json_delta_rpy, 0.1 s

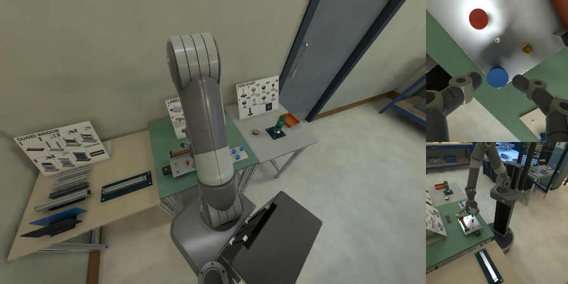R 365 -155 95, 0 -1 -100, 44 -90 1, 42, tips 0 -33 176, 30 125 157, 0 32 178, -30 119 162. Base. Head -45 53. Camera -7 103 885, 42 -43 -80, -71 -70 0

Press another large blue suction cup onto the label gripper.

{"arm": {"position": {"x": -5.1, "y": -12.5, "z": 9.2}, "rotation": {"roll": -0.4, "pitch": 0.3, "yaw": -0.5}, "grip": 0.30, "ring": {"ring_x": 0.0, "ring_y": -1.3, "ring_z": 1.1}}}
